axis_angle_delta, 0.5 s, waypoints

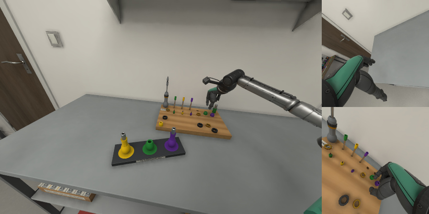R 567 -506 134, 0 1 -100, 91 -42 0, 15, tips 15 26 124, 15 69 126, 6 43 74, -10 40 66, -22 39 60. L 507 329 288, 0 0 -100, -100 0 0, 96, tips 15 12 123, 21 -106 124, 4 -106 125, -13 -107 122, -28 -104 102. Base. Head -20 23. Camera 153 -32 437, 80 -32 -51, -35 -94 5

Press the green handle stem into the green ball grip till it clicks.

right position: 5.1 -12.9 -2.1; rotation: -0.07 -0.02 -1.00 8.6; gripper: 1.6; thumb: 0.0 0.0 0.0; index: 0.0 0.0 0.0; middle: 0.0 0.0 0.0; ring: 0.0 0.0 0.0; little: 0.0 0.0 0.1
left position: 0.0 0.0 0.0
base: 0.0 0.0 0.0
